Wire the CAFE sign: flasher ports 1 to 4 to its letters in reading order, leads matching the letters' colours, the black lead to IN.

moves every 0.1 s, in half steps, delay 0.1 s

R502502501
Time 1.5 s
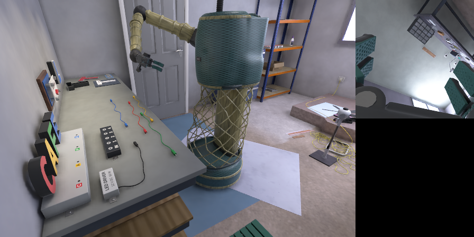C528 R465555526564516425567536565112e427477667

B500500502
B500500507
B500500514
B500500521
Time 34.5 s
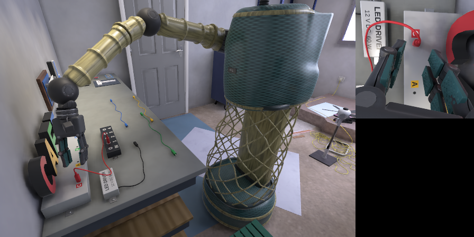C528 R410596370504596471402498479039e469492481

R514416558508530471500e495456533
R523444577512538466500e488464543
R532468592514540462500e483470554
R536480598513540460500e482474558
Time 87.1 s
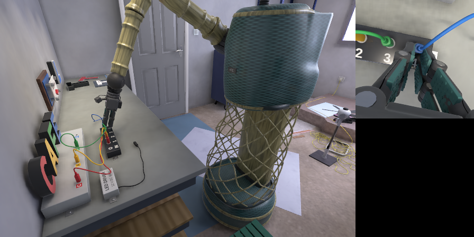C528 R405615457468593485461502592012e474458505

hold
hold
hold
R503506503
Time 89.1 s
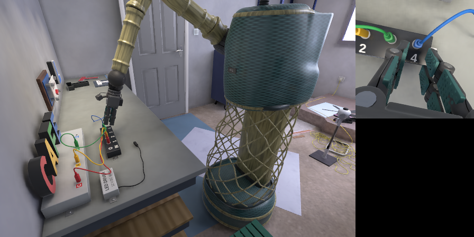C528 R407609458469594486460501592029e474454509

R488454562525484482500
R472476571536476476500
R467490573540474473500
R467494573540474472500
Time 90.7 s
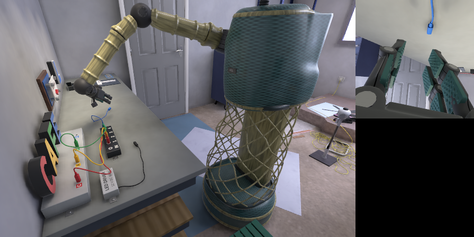C528 R381604519509558581403487521040e455488520

R476546561535476478500e491586459
R482554553529478482500e493584466
R490554539518486488500e492576479
R498546525e492556492
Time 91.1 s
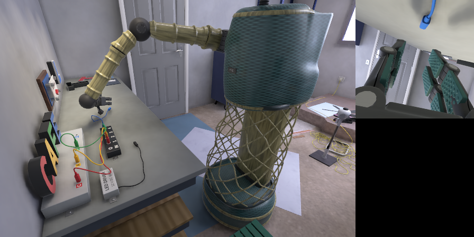C528 R376615532502535594400500503040e453507512

R501528513502498501500
hold
hold
hold
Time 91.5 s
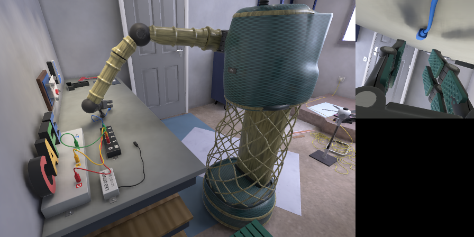C528 R376618533502534594400500502040e452510512

hold
hold
R500502504
hold
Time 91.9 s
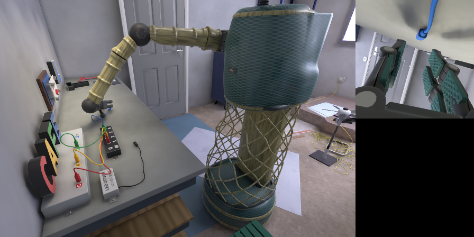C528 R376618533502534594400500502040e452510512

hold
hold
R501508503500500500484
R503514503
R502520505
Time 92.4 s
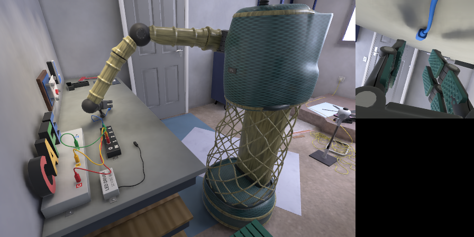C528 R376619533502534594400500502035e452511512

R500520504
R501518503
R502516501498500499476
hold
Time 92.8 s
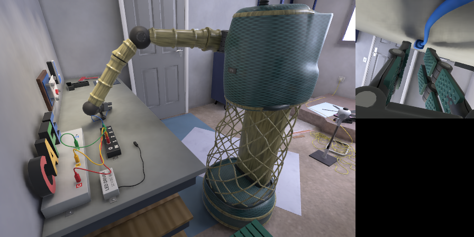C528 R376623534502534594400500502021e452515512

R501504503500500500500
hold
R501500503
R500480500496500498500
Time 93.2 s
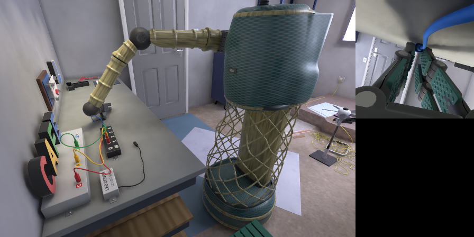C528 R376623534502534594400500502012e452515512

R499454491492500499500
R498436464475498498500
R497432436460496496500e507410535
R496438413448494495500e507412544
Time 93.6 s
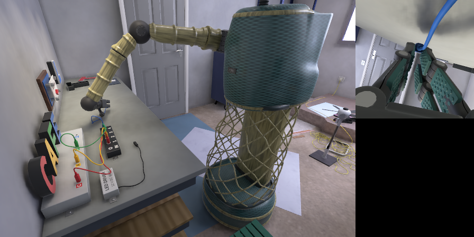C528 R376615530501542591400502501012e453504514

R494450402444494493500e508430547
R492456392442494493500e504452547
R493464388442494493500e501470544
R492470386440494494500e497486542
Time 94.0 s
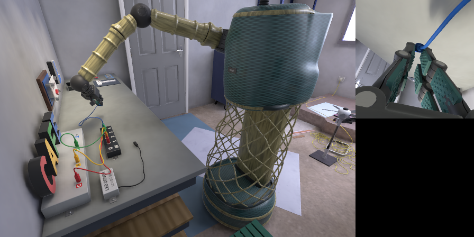C528 R374602505500578563400505494012e455485527

R492476386441494494500e494502539
R491478383441494494500e491516537
R492482381440492492500
R492484381440492492500
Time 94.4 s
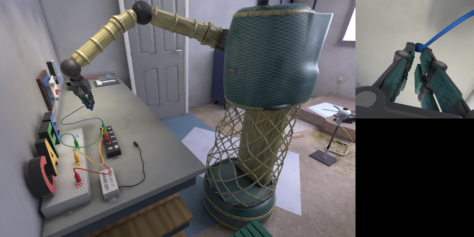C528 R372597482501595530401505488012e454484534

R494484382441494494500
R495484391443494495500
R493484399448494495500
R496490422459496495500
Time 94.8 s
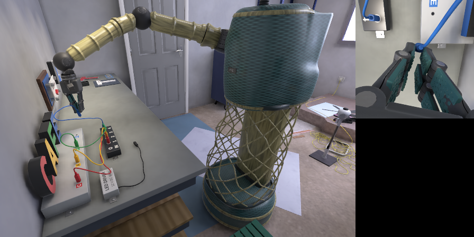C528 R370592453506599484402503480012e451494540

R497494446470498498500e488548502
R498498473483500499500e493534497
hold
R501502503498500499500
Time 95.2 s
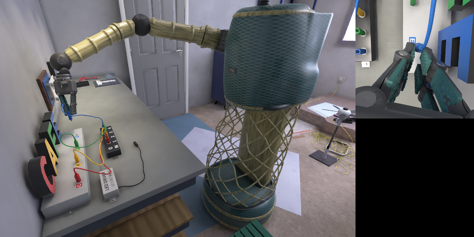C528 R369590442508594467402500478012e450499541

hold
hold
hold
hold
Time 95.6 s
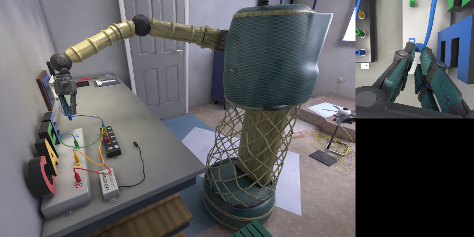C528 R369590442508594467402501478012e450499541

R502520505
R502542505
R502560505498500499500
R503566508
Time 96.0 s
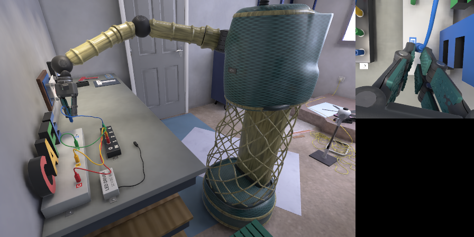C528 R370596442508594467402501478012e449503541

R501560507
R502548505
R503534503
R501526503
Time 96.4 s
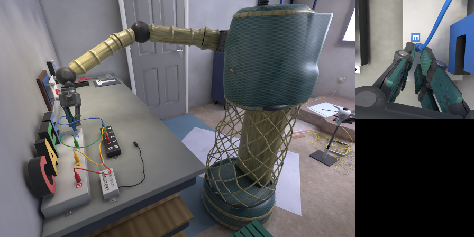C528 R370607443509594466402501478012e448508540

R501522503
R501520503
R501526503
R501530503
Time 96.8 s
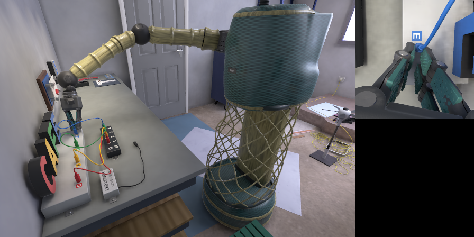C528 R370612443508593465402500478012e448511539

R502528501
hold
R504520502
hold
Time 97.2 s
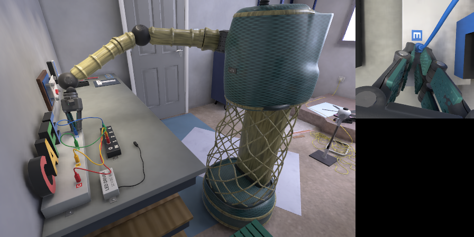C528 R370613443508593465402500478012e448512539

hold
R502510501
R504500502e498510488
R504498502e500506489
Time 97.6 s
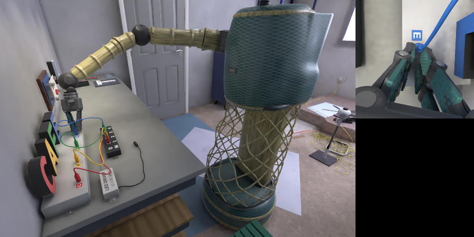C528 R370613443508593465402500478012e448512540

hold
hold
R502498501
R502500505
